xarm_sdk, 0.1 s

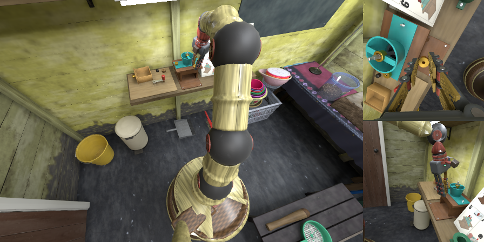R 630 -369 939, 27 -7 -96, -96 -15 -25, 24. Base. Camera 34 149 1485, 44 -30 -84, -56 -83 0
arm.set_servo_cartesian([630.1, -368.7, 938.8, -165.2, -6.1, -82.6])
arm.set_gripper_position(151)
base.move(0.0, 0.0, 0.0)

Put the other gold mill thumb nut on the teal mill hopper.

arm.set_servo_cartesian([635.4, -416.6, 942.8, -170.3, -7.7, -66.0])
arm.set_gripper_position(0)
base.move(-0.1, 0.0, 0.0)
